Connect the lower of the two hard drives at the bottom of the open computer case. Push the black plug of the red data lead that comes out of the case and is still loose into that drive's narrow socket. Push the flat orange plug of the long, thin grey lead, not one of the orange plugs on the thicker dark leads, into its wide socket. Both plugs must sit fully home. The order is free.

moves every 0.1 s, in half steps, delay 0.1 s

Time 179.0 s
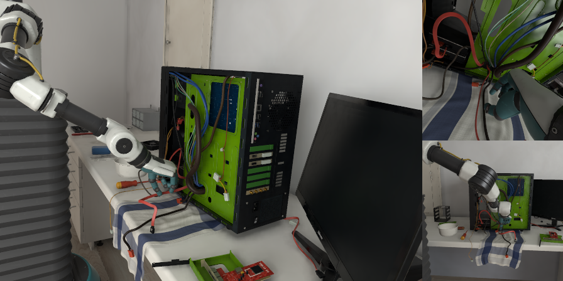C512 R470592480509598519593485533011t515528624i516565625m507543574r490540566l478539559e375509449

R518500466466514521500
R519494462466518521500
R517488461466522518500
R513482460466526518500
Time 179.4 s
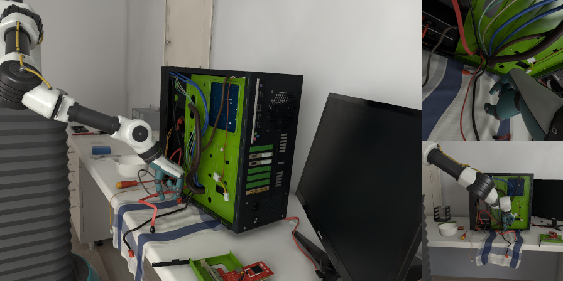C512 R473593472495600497596505526011t515528624i516565625m507543574r490540566l478539559e377516454

R509476462468528514500
R508472464469530513500
R504468469470530511500
R502466472473530511500
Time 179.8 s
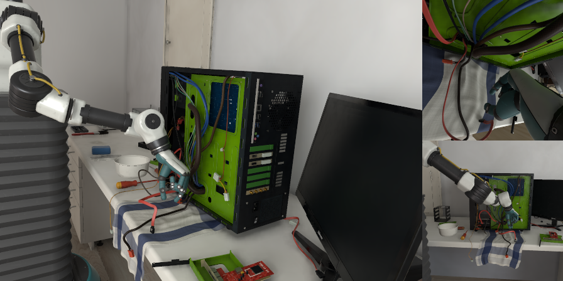C512 R475590464483596479598519505011t515528624i516565625m507543574r490540566l478539559e381521461

R499464477474528509500
R496466481478526507500
R496468485482524505500
R494470488483522503500
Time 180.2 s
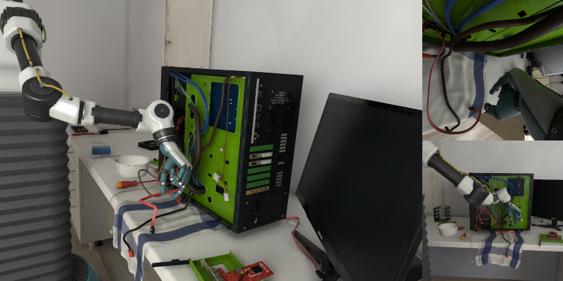C512 R475583458472590467596524482011t515528624i516565625m507543574r490540566l478539559e386525467

R493472493485518504500
R493476495488514504500
R497482498493510503500
R496490499497508501500
